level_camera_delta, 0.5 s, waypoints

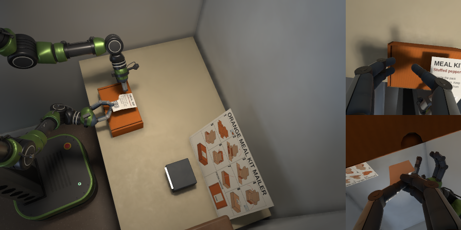R -166 1187 547, 87 -7 49, -49 -20 85, 0, tips 0 1 142, 12 2 143, -12 1 144. L -126 1193 667, -1 100 2, 37 2 -93, 34, tips 0 26 146, 12 -25 146, -12 -25 146. Base. Camera 2106, 9 91 40, 100 -10 0

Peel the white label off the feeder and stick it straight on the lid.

R497512498493500516501t500523483i500483491m500483489 L500500500500500500501t500500500i500500500m500500500
